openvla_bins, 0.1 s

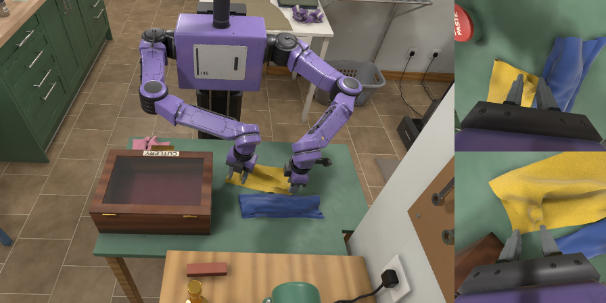R 37 92 1139, -12 67 74, 93 33 -14, 39. L 230 118 1121, -3 57 82, -4 82 -57, 29. Base. Camera 931, 4 -68 -73

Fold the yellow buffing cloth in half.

129 122 123 129 123 122 115 129 123 124 123 134 135 93 128 128 128
